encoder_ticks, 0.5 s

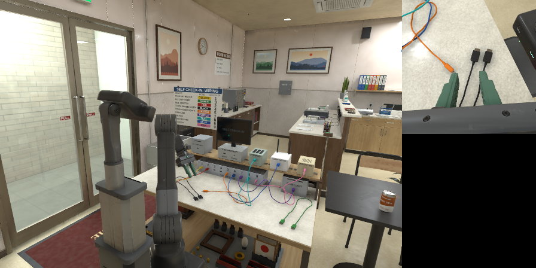R joints -39 33 82 -23 99 146, 459 137 110, -15 -63 -76, -97 23 0, 31. Torso joints 331. Base. Camera -555 -516 656, 83 50 -24, 51 -86 2
1600,2419,2975,1782,3174,3710,31,331,0,0,2048

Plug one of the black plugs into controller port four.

1690,2432,3040,1853,3139,3837,31,331,0,0,2048
